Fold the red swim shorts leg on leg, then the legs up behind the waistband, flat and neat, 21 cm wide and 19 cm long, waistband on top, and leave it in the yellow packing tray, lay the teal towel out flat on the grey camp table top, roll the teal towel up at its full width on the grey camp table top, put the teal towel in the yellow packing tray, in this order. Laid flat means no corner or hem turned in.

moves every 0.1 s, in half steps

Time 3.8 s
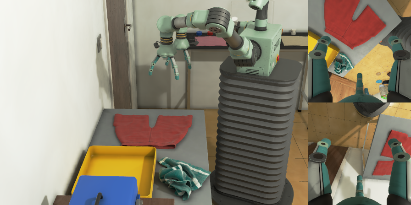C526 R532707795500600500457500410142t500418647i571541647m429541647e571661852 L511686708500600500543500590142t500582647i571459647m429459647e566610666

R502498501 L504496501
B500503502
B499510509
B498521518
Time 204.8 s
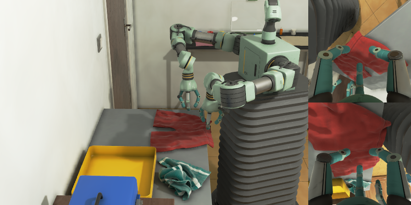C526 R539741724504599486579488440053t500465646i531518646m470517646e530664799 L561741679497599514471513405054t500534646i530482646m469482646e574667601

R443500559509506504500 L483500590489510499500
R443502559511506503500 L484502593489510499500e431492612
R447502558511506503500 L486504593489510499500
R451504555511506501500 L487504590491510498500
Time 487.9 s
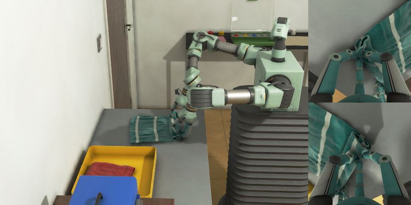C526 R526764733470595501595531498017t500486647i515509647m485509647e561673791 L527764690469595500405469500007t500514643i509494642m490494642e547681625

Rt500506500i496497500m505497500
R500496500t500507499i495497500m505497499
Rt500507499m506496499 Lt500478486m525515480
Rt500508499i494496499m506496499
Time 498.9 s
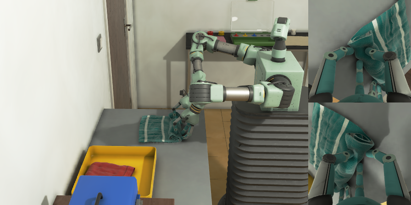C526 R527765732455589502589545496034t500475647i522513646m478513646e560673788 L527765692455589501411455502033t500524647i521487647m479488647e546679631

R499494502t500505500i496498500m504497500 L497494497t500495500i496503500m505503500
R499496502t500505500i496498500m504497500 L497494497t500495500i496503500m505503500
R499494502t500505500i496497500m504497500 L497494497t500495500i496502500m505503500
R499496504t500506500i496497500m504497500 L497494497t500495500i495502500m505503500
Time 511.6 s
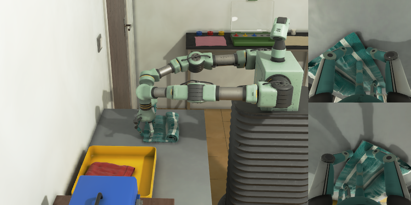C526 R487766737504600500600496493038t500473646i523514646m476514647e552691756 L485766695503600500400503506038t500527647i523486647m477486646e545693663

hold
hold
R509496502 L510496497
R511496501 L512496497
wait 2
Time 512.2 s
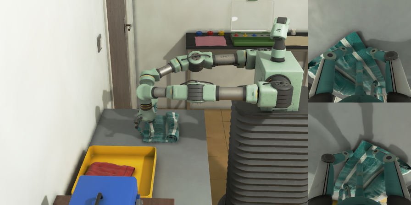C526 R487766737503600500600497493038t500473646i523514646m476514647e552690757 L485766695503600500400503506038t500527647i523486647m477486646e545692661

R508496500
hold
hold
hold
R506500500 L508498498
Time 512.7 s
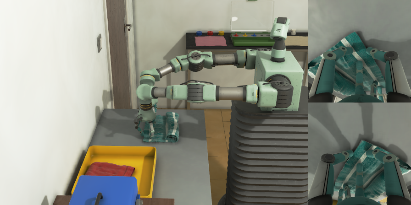C526 R487766737503600500600497493038t500473646i523514646m476514647e552690757 L485766695503600500400503506038t500527647i523486647m477486646e545692661

L508500498
R508502500 L508502498
R508502500 L506504498
R508504500 L506504498
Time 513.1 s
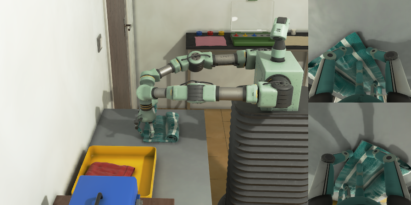C526 R487766737503600500600497493038t500473646i523514646m476514646e552691757 L485767695503600500400503506038t500527647i523486647m477486646e545692661

hold
L508500498
Ri501500500
R506500500 Lm499500500
hold
Lm499500501
Rt500505500i497498500m504498500 Lt500495500i496502500m503502501
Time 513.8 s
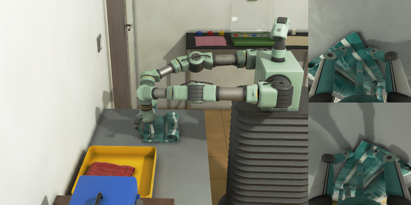C526 R487767737503600500600497493038t500473646i523513646m476513646e552691757 L485767695503600500400503506038t500527647i524486646m477486646e545693661

L506500498
Rt500505500i496498500 L506502498t500495500i496502500m504503500
Rt500505500i496498500m504498500 Lt500495500i496503500m505503500
R506502500t500505500m504498500 Lt500495500i496503500m505503500
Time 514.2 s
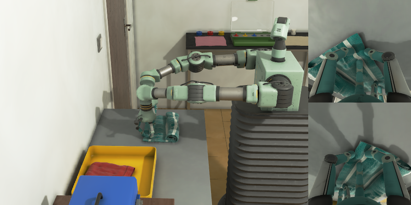C526 R488767737504600500600496493029t500479647i520511646m480512646e552691757 L486767695503600500400503506028t500521647i520489646m480488647e545693662

Rt500505500i497498500 L505500496t500495500i496502500m505503500
R505500503t500505500i497498500m504498500 Lt500495500i496502500m505503500
Rt500505500i497498501m505498500 L505502496t500495500i496502500m506503499
R505502503t500505500i497498501m505497500 Lt500495500i496502500m506503499
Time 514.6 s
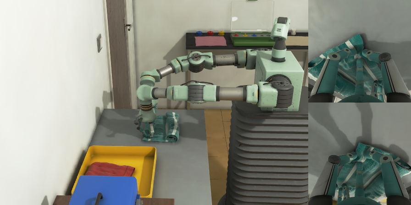C526 R488767737504600500600496493021t500485647i517509646m481511647e552691757 L486767695503600500400503506019t500515647i515491647m483491647e545693662

R505502503t500505500i496498500m502499499 Lt500495500i496502500m502500499
Rt500505500i495498500 Lt500495500i496502500
Rt500505500i495498500m501500499 Lt500495500i496502500
R505500503t500505500i496498500 Lt500495500i496503500
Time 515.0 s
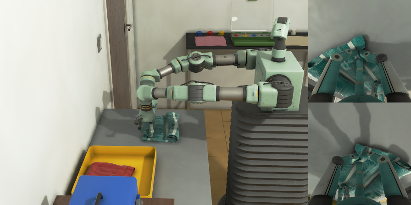C526 R488767737504600500600496493014t500491647i512507647m481510647e552691757 L486767695503600500400503506012t500509647i512493647m483491647e545693662

R505500503t500505500i496497500m501500500 Lt500494500i495503500m501500500
Rt500506500i495497500 L505500496t500494499i495504499
Rt500507499i495496499 Lt500489494i488508492m512507494
Rt500511494i488492493m513493494 Lt500478486i474517481m526515484
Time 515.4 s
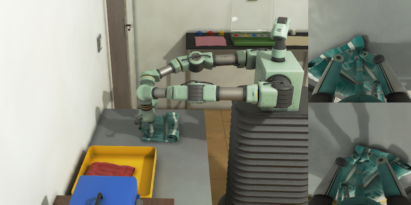C526 R487766737503600500600497493012t500493649i511508648m481511647e552691757 L486766695503600500400503506009t500507648i510492648m484491647e545693661

Rt500523485i474483480m527485484 Lt500470477i464523467m535520472
Rt500531476i464477466m536480472 L506502498t500470478i465523467
R506500500m531482475
hold
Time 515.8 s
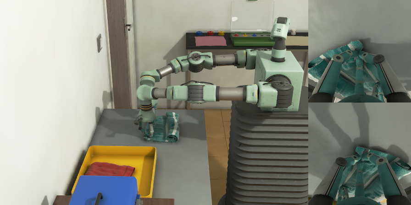C526 R487767737503600500600497493004t500496647i509509647m488507644e552691757 L485767695503600500400503506004t500505647i509492647m489493644e545693662

Lt500471479m530518475
R507500502
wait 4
R507502502 L505502496
hold
hold
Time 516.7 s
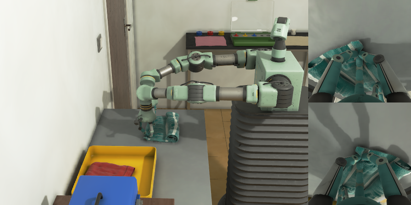C526 R488767737503600500600497493004t500496647i509509647m488507644e552691757 L485767695503600500400503506004t500505647i509492647m489493644e545693662

R505500503
hold
hold
R507502502
hold
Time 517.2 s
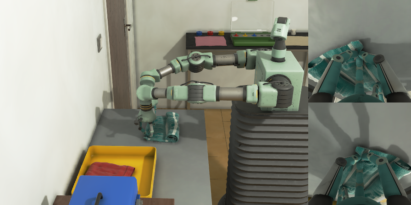C526 R487767737504600500600497493004t500496647i509509647m488507644e552691757 L485767695503600500400503506004t500505647i509492647m489493644e545693662

hold
hold
hold
R507496502501500502500 L507496496
R507488504 L509490495501500502500
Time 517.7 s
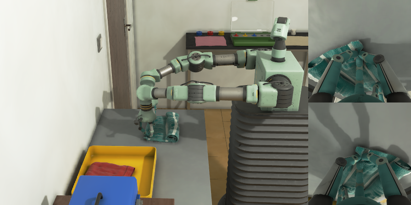C526 R488767737503600500600497493004t500496647i509509647m488507644e552691757 L486767695503600500400503506004t500505647i509492647m489493644e545693662

R509478504501500504500 L511480495501498504500
R512468505500498506500 L513468494502498506500
R516460504500498508500 L517458493500500506500
R519456503500498508500 L519454493500500508500
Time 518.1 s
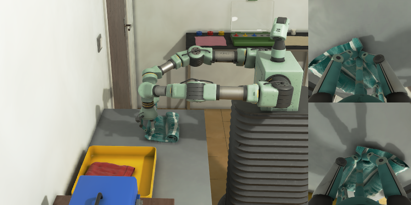C526 R489762737500600500600500494004t500496647i509509647m488507644e552685763 L487762694500600500400500506004t500505647i509492647m489493644e544688655

R523454502500500508500 L523454494500500508500
R526454503500500508500 L525456493
R528456503 L528456495500500506500
R530458502502500506500 L529460494500500508500
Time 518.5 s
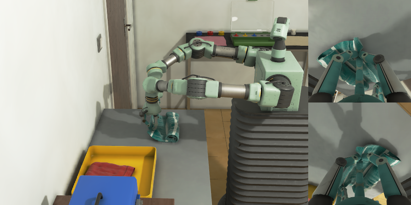C526 R492756737496600500600504494004t500496647i509509647m488507644e554676771 L490756694497600500400497506004t500505647i509492647m489493644e544680647

R532462502502500508500 L531464494500500508500
R534466501501500510500 L533466493500498508500
R537470500501502510500 L535468492501498510500
R540472502501502512500 L540470493501498510500
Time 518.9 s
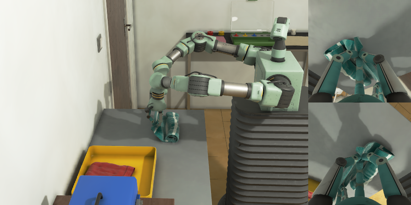C526 R498750736490600501599510494004t500496647i509509647m488507644e557669777 L496750693490600501401490506004t500505647i509492647m489493644e545674640

R542474501501502512500 L542474493501500512500
R544476501501500512500 L544476494501500510500
R546478500501500510500 L546478494501500512500
R548482500501500510500 L548482493501500510500
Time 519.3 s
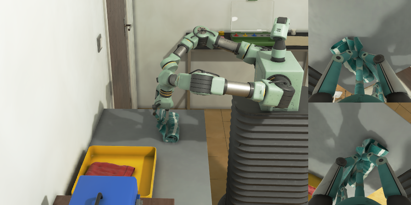C526 R504746736484599501599516494004t500496647i509509647m488507644e560663783 L503746693484599501401484506004t500505647i509492647m489493644e547669633

R548488500501500512500 L548488493499500513500
R546494500502500514500 L546494494499500513500
R546500500502502514500 L546500494500498515500
R548504501500502515500 L546504494500498516500
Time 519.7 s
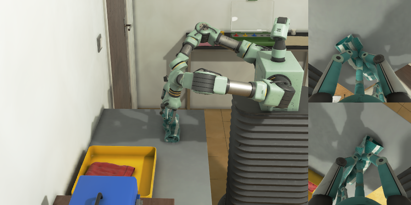C526 R513745735475597502597525494004t500496647i509509647m488507644e563660787 L511746692476597502403476506004t500505647i509492647m489493644e549665629

R548510501500502516500 L546510494500500516500
R548514500500500516500 L548514493500500516500
R546518500502500516500 L546518494500500516500
R542520501502500516500 L542518495500498516500
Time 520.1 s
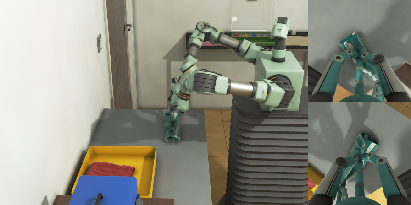C526 R520748735466594502594534495004t500496647i509509647m488507644e565659790 L519748692466594502406466506004t500505647i509492647m489493644e549665626

R540522502502502516500 L538522494500498515500
R535526501502502516500 L536526494500498515500
R534532501502502516500e490518492 L534532495500500515500
R531536500500500516500e489520489 L531536494500500516500
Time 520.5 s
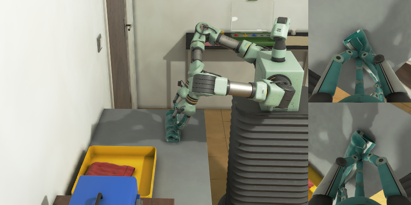C526 R526753734457590503590543495004t500495647i509509647m488507644e564660790 L524753691458591503410457505004t500506647i509492647m489494644e549667627

R527534501500500515500e489524489 L528534495502500514500
R523530500501500512500e488528493 L524532496501500512500
R517524502501502510500e488528495 L517526495501498510500
R513518503e491522496 L512518497
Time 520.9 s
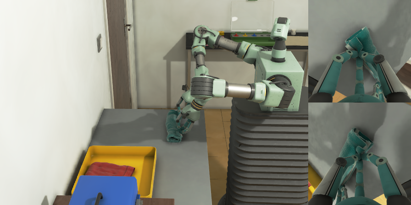C526 R529758734451587503587549495004t500495647i509509647m488507644e562664788 L527759691451587504413451505004t500506647i509492647m489494644e547671629

R507512502e495512495 L507510496
Re498506499 L503504497499500502500
hold
hold
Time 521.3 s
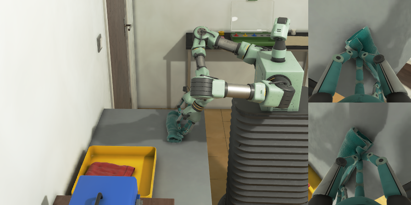C526 R530760734450587503587550494004t500495647i509509647m488507644e562666788 L528760691450587503414450505004t500506647i509492647m490494644e547672630

R501496504
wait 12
R505502503502500501500t500527480i468478471m527484478 L505502496t500474481i468522471m528516478
R509506504t500507492i486488487m512493491 L509506495498498501500t500494492i486511487m512507491
R515510502t500481499i514504499m487507501 L514510496t500523500i514495499m486492501
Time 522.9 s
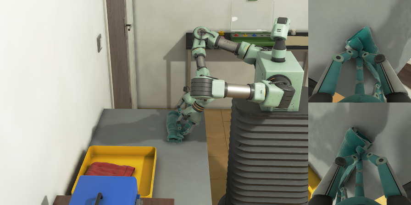C526 R530760734450586503586550495005t500493646i509507646m488506644e561666787 L529761691450587503414450505005t500508646i509493646m489495644e547672630

R515510502t500463500i528513500m475515503 L515510496t500535500i528486500m473484502
R515508500499500498500t500462500i532517501m472518503 L516508498499500498500t500535501i532482501m470481503
R515504500t500475500i522512501m481512502 L514504498499500496500i522487501m480488502
R514498498501500496500t500492500i509505500m492505500 L514498498500500494500t500508500i509495500m492495501
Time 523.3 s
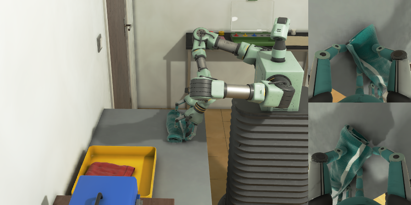C526 R532762734451587503587550495069t500457646i537521647m463521646e561667787 L531762690451587502413451505069t500543647i537479647m463479646e546673631

R516494498500500494500i501501500m499501500 L514494498500500494500t500501500m499499500
R516488498500500492500 L516488500500500492500
R516484498499500490500t500501500 L516484500500500492500i499501500
R515480500499500490500 L516480500499500490500e505482495
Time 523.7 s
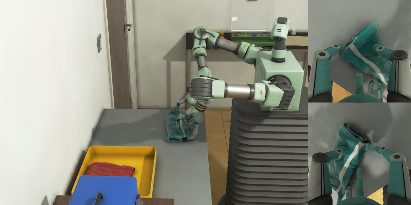C526 R535761734455589503589545495072t500456647i538522647m462522647e561666788 L533761690456590502411456505072t500544647i538478647m462478646e547673630

R515476500499500488500 L514476498499500488500
R513470501501500487500 L512470499498500486500
R510466499500500485500 L508466500500500485500
R504462499500500484500 L504462499500500484500
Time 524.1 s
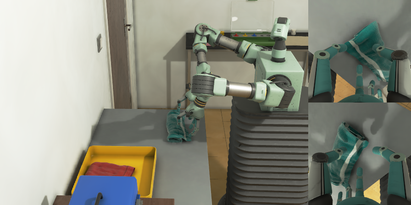C526 R537756734463593503593538495071t500456647i538522647m462522647e563662789 L535756690463593502407463505071t500544647i538478647m462478646e548668628

R500460500497500482500e517468508 L500460500500500484500
R492458500497500482500e515472508 L494458502500500484500
R488458501500500484500e512476505 L490458501500500484500
R484460502500500484500e509482504 L484460500499500482500
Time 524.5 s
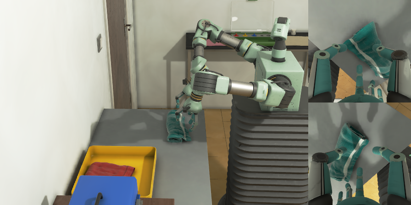C526 R536749734473596502596527495071t500456647i538522647m462522647e566656791 L534749690473596501404473505071t500544647i538478647m462478646e550664625

R482464501500500484500 L480464501499500482500
R478468502500500484500 L478468502500500484500
R478472502500500484500 L477472500498500484500
R482478501498500484500 L482478501498500486500
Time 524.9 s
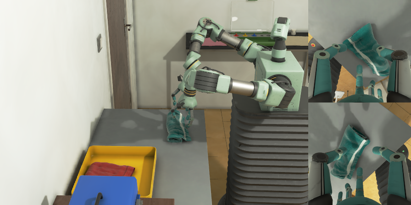C526 R533745734481598502598519495071t500456647i538522647m462522647e567654791 L531745690482598501402482505071t500544647i538478647m462478646e551662625

R486482502498500486500 L486482502499500488500
R492488500499500490500 L492488500499500490500
R498492501500500494500 L498492501500500494500
hold
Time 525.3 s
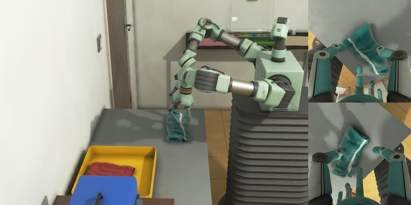C526 R531742735489599501599511494071t500456647i538522647m462522647e567654791 L529743690489599500401489506071t500544647i538478647m462478646e551662625

L502496499
hold
hold
L502498499
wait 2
R500498500 L502498499
R498498499 L498500501
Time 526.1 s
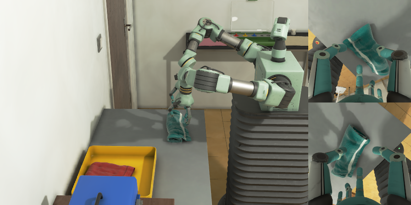C526 R530742735489599501599511494071t500456647i538522647m462522647e567654791 L529742690489599500401489505071t500544647i538478647m462478646e551662625

hold
R500498500
hold
hold
R499500498499500498500t500493500i506503500m494503500 L501500502499500498500t500507500i506496500m494497500
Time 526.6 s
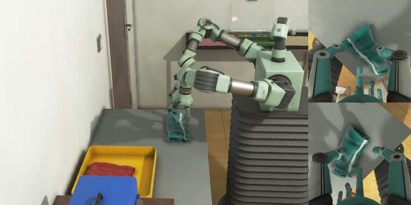C526 R530742735489599501599511494072t500456647i538522647m462522647e567654790 L528743691489599500401489505071t500544647i538478647m462478646e551662625

R497504497t500485500i513507500m487507500 L499502502499500496500t500514500i513493500m487493500
R492508494498500494500t500481500i516509500m484509500 L493508504500500494500i512493500
R488512493498502494500 L488512503500500494500
R486516493500502492500i507504500m493504500 L486516504500498492500t500503500
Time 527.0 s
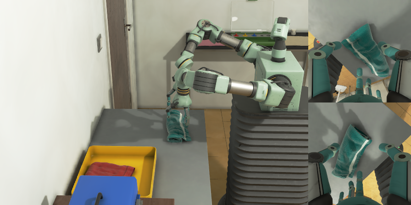C526 R528744734492600500600508494107t500438647i553531647m447531647e566656789 L526745691493600500400493505099t500557647i549471647m450471646e550663626

R485520492500502492500 L487518506500498492500
R488522493499502490500 L489520505500498492500
R490522492499502490500 L491522506500498492500
R492524494500502492500 L493522506500498492500
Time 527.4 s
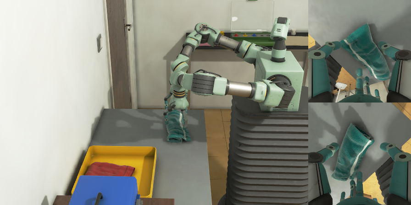C526 R526749732499600500600501493110t500437647i555532647m445532647e563660786 L524749692498600500400498504100t500558647i550471647m450471646e548667629

R492524494498500492500 L495524505500498492500
R495526495498500492500 L497526503500498492500
R495526495500500492500 L497526505500498492500
R496526495500500492500 L499526504500498492500
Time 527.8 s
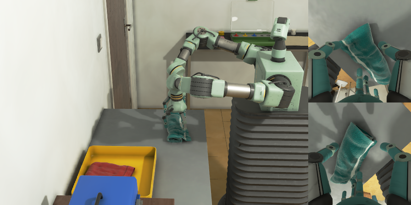C526 R524754731504600500600496492110t500437647i555532647m445532647e560665784 L523754693504600500400504503100t500558647i550471647m450471646e547671631

R496526495500500494500 L499526504500498494500
R497526497498500494500 L499526502500498494500
R499526498 L501528502
R500526500 L501526502
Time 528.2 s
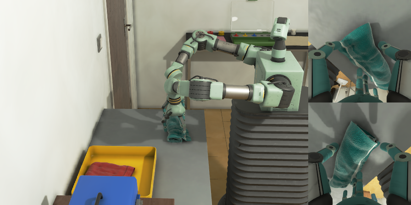C526 R524758731507600499599493492110t500437647i555532647m445532647e559669782 L523758694507600500400507502100t500558647i550471647m450471646e546675633

R502528499 L502526501
R502526499 L502524501
R502522499 L502522499
R502516499 L502518499
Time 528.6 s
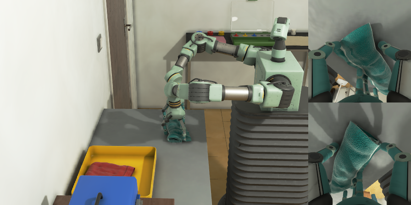C526 R524763731507600499599493493110t500437647i555532647m445532647e558672782 L523763694508600500400508502100t500558647i550471647m450471646e545678634

R502512499 L502512499
L502506499
hold
hold
hold
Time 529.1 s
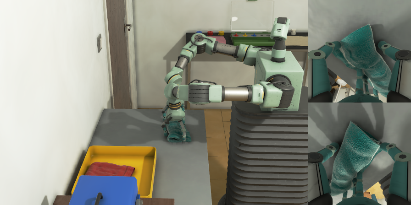C526 R524765731507600499599493493110t500437647i555532647m445532647e557674782 L523765694507600500400507502100t500558647i550471647m449471646e545680634

R502502499502500506500t500507500i497498500m503498500 L501502498500500506500t500494500i496502500m504502501
R504504499503500512500t500514500i490495500m510494500 L501506498499500513500t500486500i490506500m511506500
R504502501i490494500 Li490506500
R502500501i490494500m510494500 L501502498t500492500i490506500m510506500
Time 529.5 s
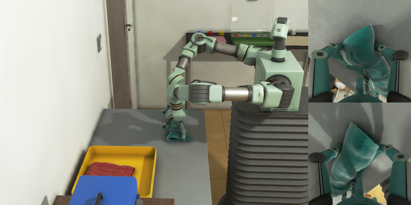C526 R524766731502600500600498493090t500449647i546527647m453527647e558673782 L523766694502600500400502502080t500546647i542476647m457475646e545680633

Ri490494500m510494500 L499498496501500502500t500493500i490506500m510506500
R499498502t500502500i490494500m510494500 Lt500491500i490506500m510506500
Rt500504500i490494500m510494500 L499498496t500488498i486508497m515508497
R501496502t500510500i495497500m509495500 Lt500476492i472516489m529516489
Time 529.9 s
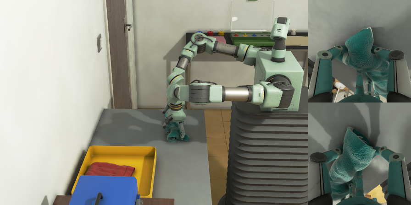C526 R523766731502600500600498492071t500452647i536521647m464521647e558673782 L522766693502600500400502502054t500535646i529483645m469482646e545680633

Rt500512500i495497500m505497500 L499496496t500470488i465520482m535520482
R501496502t500501499i498499499 Lt500479493i477513490m523514490
Rt500511497i481489494m517490494 Lt500492499i492505498m509505498
R501498502t500522493i469482487m531482487 L501496498t500497501i497502501m503501501
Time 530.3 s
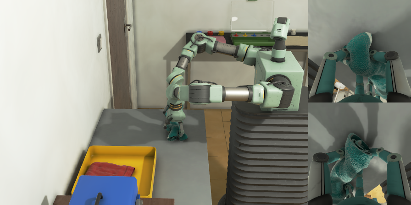C526 R523766731502600500600498493049t500463645i526515645m473515645e558673782 L522766693502600500400502502025t500522643i516490642m482490642e545680632

R501498502t500526492i468481484m532481484 L499496496t500499502i499501502m501500502
R501498504t500517495i481489492m520488491 L499496496t500499501i500501501m500500501
R501496504t500507500i494497500m509495498 L499496496t500499501i501501501m500500501
R501496504t500503501i498500503m505498500 Li501501501m500500501
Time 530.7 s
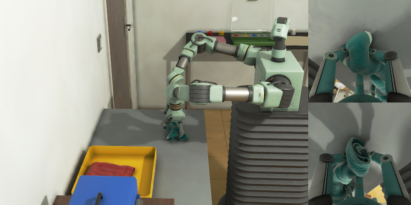C526 R523765732502600500600498493022t500475644i513507641m484508643e558673782 L521765692502600500400502502031t500525646i519488645m479488645e545679632

Rt500502501i500501503m503499501 Lt500499500i502500501m500499501
R499498502t500501500i500501502m503499500 Lt500499500
R499498502t500501500i501500501m502499500
Rt500501500i501500501m501499500 Li501501500m500501500
